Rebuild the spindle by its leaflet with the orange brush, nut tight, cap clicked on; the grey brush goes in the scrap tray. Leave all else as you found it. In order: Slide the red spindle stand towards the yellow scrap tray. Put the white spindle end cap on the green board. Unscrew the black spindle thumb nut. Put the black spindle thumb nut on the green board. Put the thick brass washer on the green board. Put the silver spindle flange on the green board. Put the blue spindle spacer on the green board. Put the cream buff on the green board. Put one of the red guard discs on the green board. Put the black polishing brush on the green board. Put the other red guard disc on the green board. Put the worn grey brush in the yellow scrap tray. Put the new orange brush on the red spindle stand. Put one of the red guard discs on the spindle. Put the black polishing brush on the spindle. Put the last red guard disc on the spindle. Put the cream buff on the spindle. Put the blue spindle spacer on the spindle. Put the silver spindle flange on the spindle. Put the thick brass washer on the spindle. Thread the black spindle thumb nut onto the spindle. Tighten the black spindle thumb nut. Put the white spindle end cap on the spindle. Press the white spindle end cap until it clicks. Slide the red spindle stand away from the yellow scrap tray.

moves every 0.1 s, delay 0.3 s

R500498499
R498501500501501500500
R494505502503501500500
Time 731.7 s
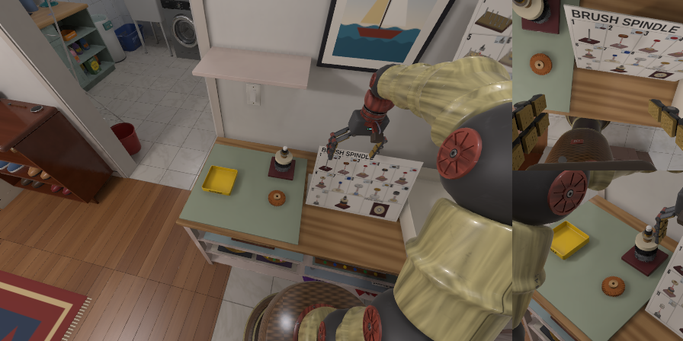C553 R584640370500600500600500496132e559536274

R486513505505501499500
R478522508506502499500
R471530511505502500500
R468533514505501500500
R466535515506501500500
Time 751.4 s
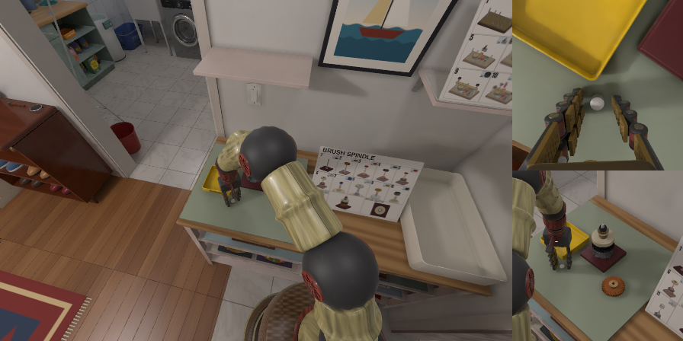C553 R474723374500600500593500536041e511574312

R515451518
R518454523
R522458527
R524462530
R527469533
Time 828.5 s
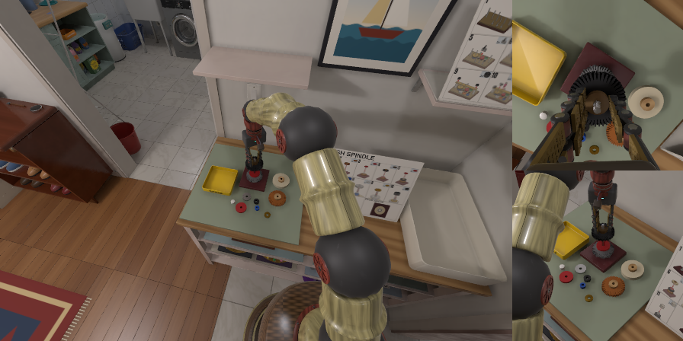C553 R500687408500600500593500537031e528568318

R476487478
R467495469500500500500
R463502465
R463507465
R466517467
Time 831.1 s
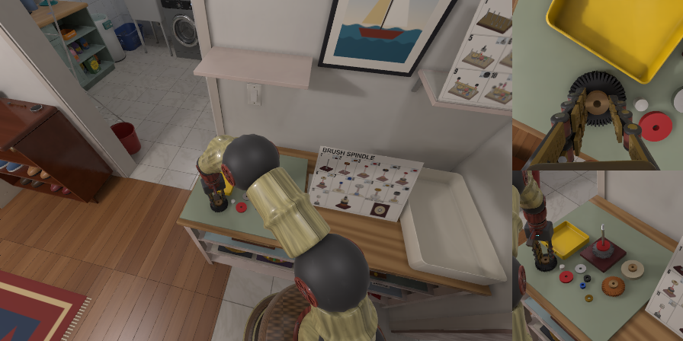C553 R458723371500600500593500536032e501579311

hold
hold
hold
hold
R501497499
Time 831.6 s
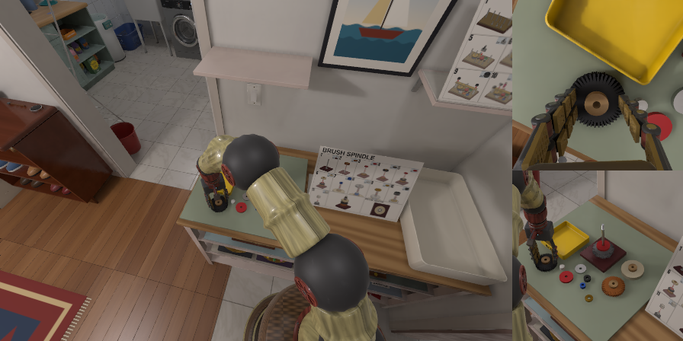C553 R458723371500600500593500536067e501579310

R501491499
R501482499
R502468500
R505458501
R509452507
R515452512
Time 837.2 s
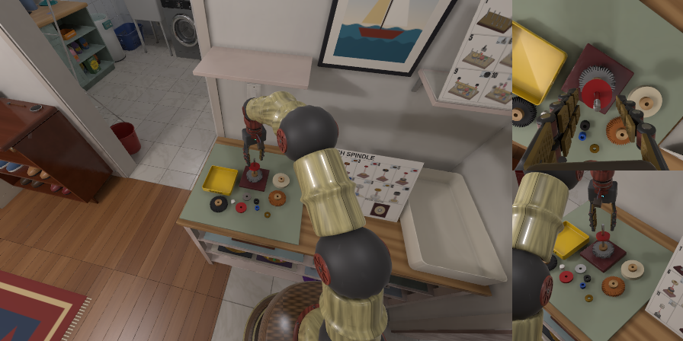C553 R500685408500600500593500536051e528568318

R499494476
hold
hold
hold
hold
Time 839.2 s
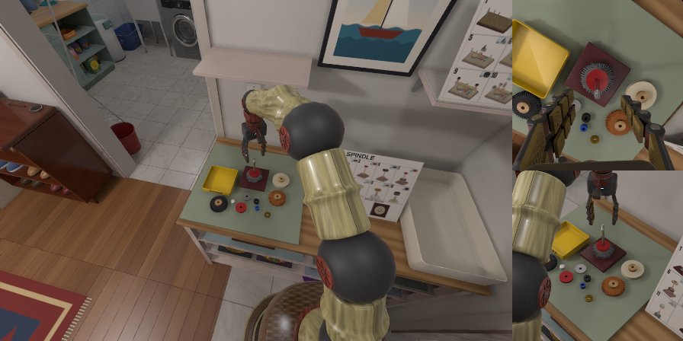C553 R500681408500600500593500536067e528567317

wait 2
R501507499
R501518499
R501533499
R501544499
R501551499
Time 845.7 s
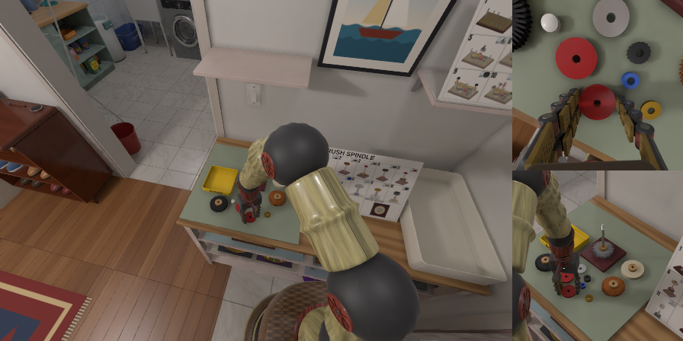C553 R496727354500600500593500536051e520568305

hold
hold
R500495499
R500488499
R501476499
R502463501
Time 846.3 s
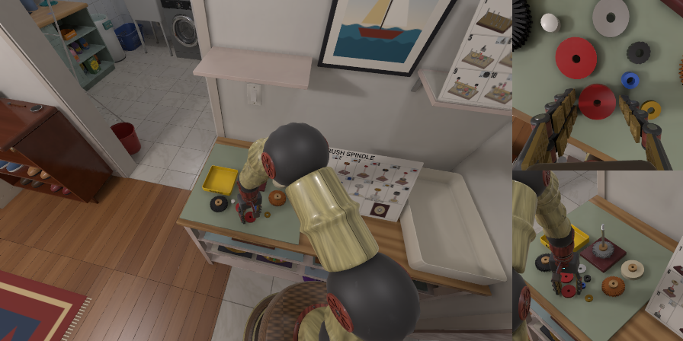C553 R496727354500600500593500536062e520568305

R502454506
R502451512500500500500
R502453521
R503457529
R504462535
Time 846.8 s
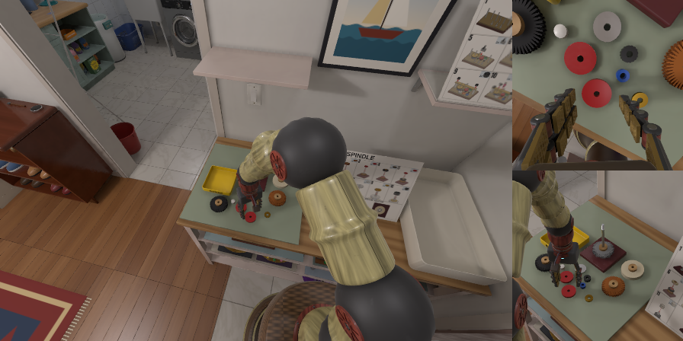C553 R496710356500600500593500536062e525557297

R504466540
R504469541
R505470542
R505475544
R505483547
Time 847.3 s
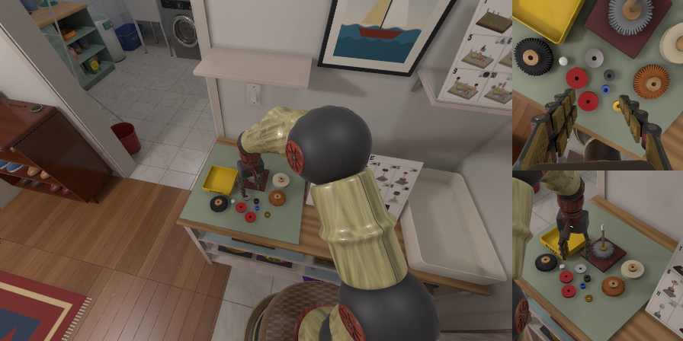C553 R497689374499600500593501536062e528554299

R505492547
R505499545
R505501536
R503500524
R502498512
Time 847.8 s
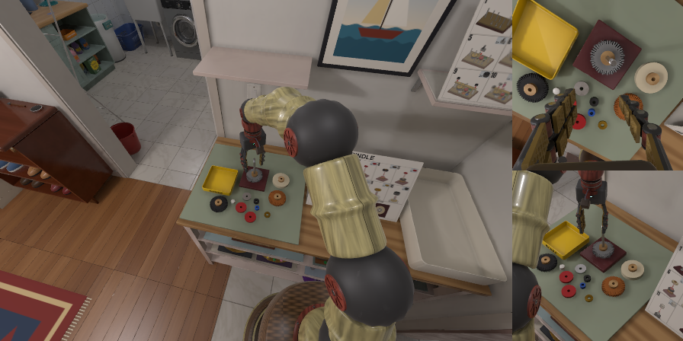C553 R499680399500600499593501536062e528563312

hold
hold
hold
hold
R501505500500500500485
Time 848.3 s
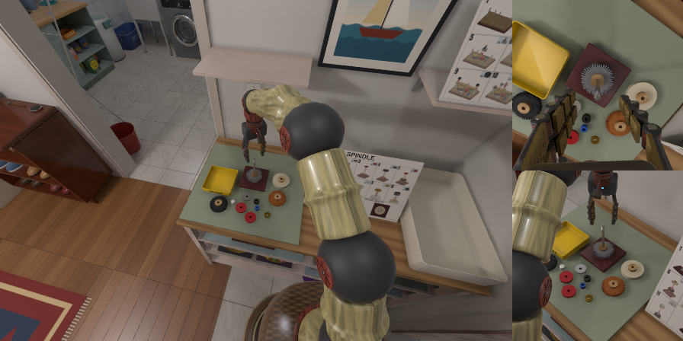C553 R500681408500600500593500536062e528566316

R501513499
R501525498
R501534499
R501541499
R501543499
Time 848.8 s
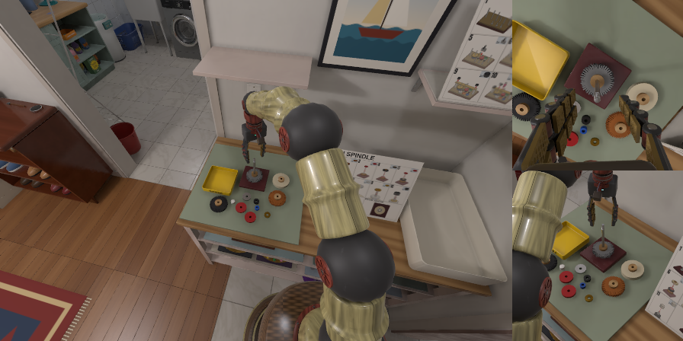C553 R500685408500600500593500536062e527569319

R501542498
R501538498
R501527499
R501517499
R501506499
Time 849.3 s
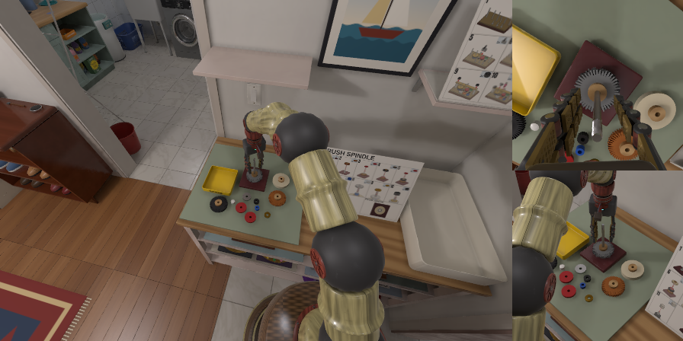C553 R500708408500600499593500536047e525581325

hold
hold
hold
hold
R501498499500500500477
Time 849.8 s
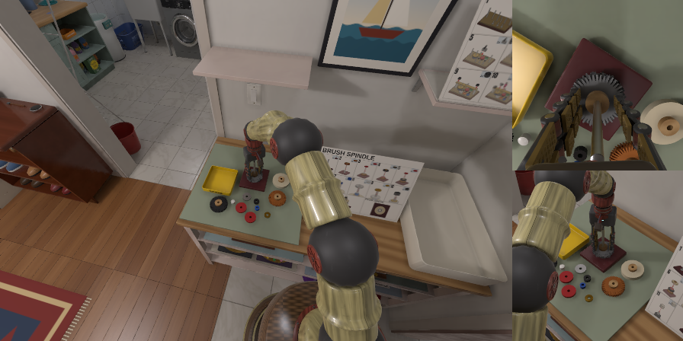C553 R500715408500600500593500536047e525583327

hold
hold
hold
hold
hold
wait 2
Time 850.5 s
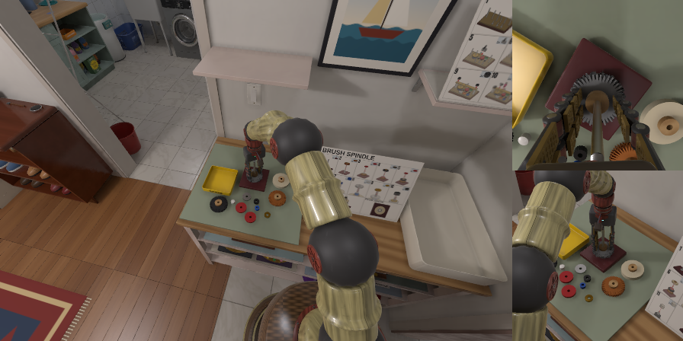C553 R500715408500600500593500536037e525583327

hold
hold
R500493499501500500490
R500485499
R501471499
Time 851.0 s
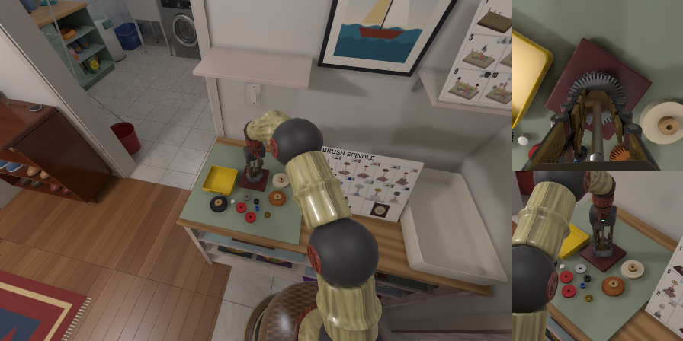C553 R500715408500600500593500536031e525584327

R501457500
R501449500
R501447500
R501447500
R501447500
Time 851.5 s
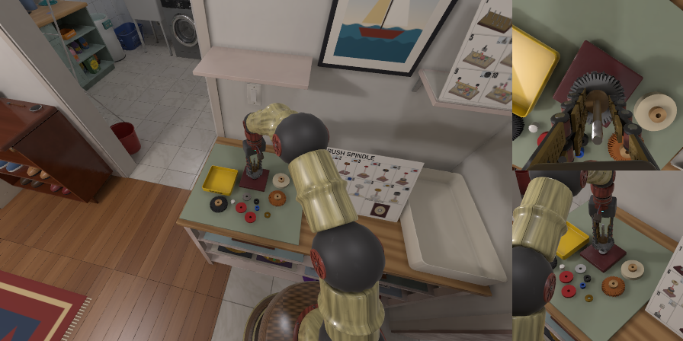C553 R500700408500600500593500536031e526575322

R496454499
R487467498
R472481498
R458491496
R450500495
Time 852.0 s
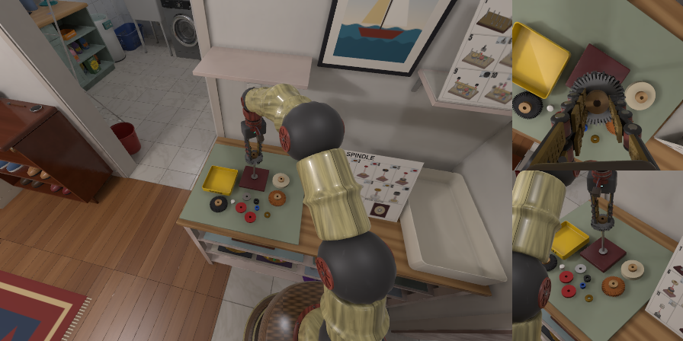C553 R497676408500600501593500536031e527565315

R448508495
R451517495
R456526495
R463536495
R470543496
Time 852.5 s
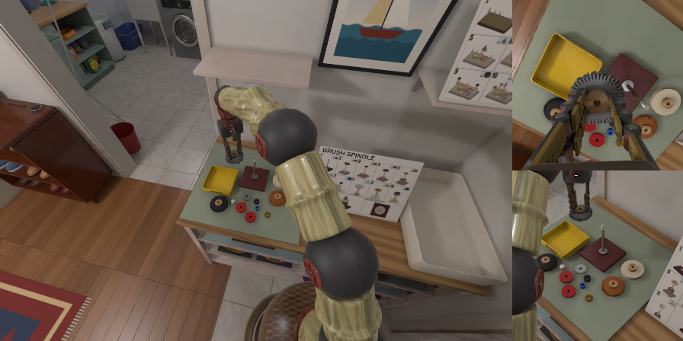C553 R472679406501600500593499536031e515572317

R479547497
R489548497
R497541498
R501527499
R502513499
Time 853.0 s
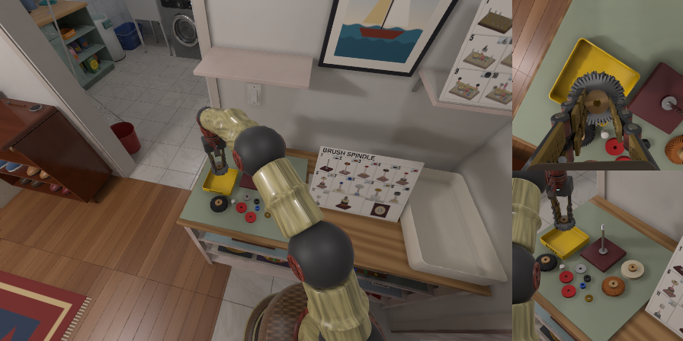C553 R457702405501600500593499536031e505587322

R502504498
hold
hold
hold
R501503499
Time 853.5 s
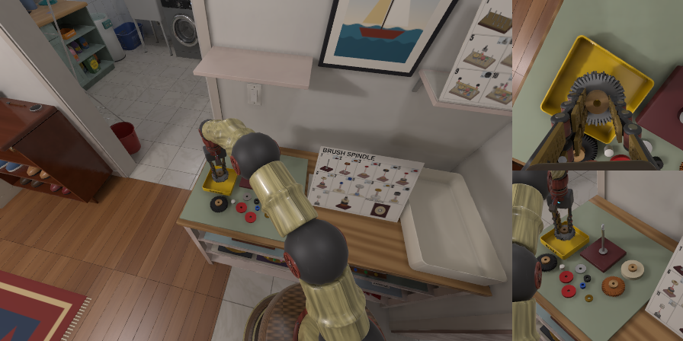C553 R457711405500600501593500536031e503591324

R501509499
R501517499
R500521499
R501518498
R501510499
R501502499
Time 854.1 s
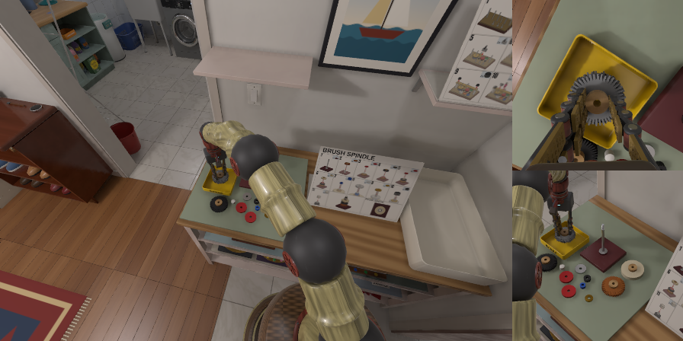C553 R457717405500600500593500536031e502596326

hold
hold
hold
R501499498500500500516
hold
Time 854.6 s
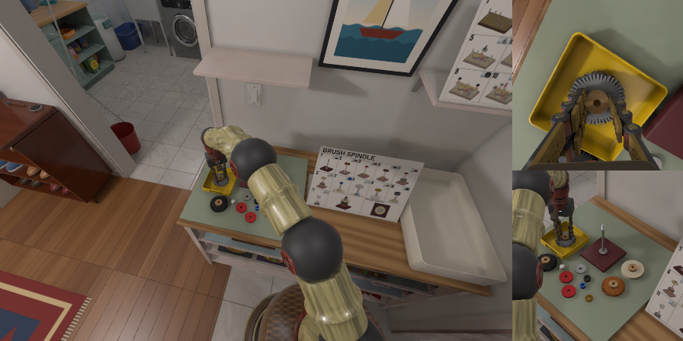C553 R457721405500600500593500536031e502597326

hold
R501499499
hold
hold
R501495499
R501489499
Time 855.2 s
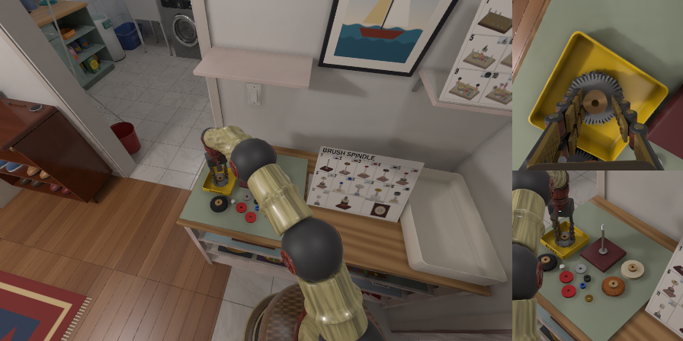C553 R457721405500600500593500536047e502598326

R501482499
R501477499
R504475495
R510474489
R520480480
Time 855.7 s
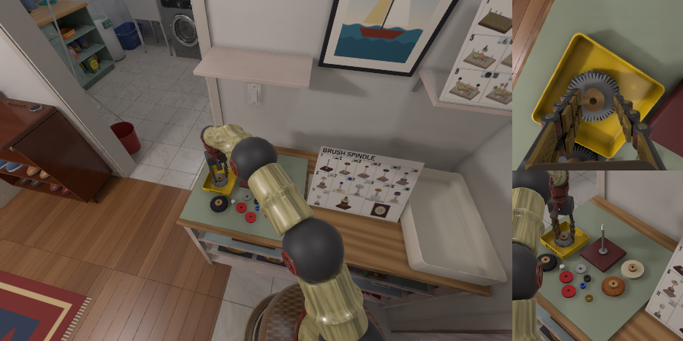C553 R457717405500600500593500536047e503594325

R530489470
R537496462
R539498459
R540498460
R542499464
